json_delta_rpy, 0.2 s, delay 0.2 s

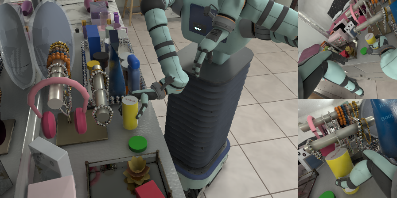R 635 37 65, 89 27 -37, 29 -96 0, 42, tips 13 12 104, 17 66 105, 3 68 105. L 466 184 231, -1 0 -100, -100 -2 1, 78, tips 13 5 105, 18 -85 106, 3 -87 106. Camera 1097 476 648, -61 -48 -63, -64 77 3

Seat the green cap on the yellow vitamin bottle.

{"right": {"position": {"x": -34.4, "y": 3.2, "z": 9.3}, "rotation": {"roll": 0.0, "pitch": 0.1, "yaw": 2.9}, "grip": 0.34}, "left": {"position": {"x": 38.4, "y": -0.2, "z": -23.8}, "rotation": {"roll": 0.2, "pitch": -0.3, "yaw": 3.1}}}
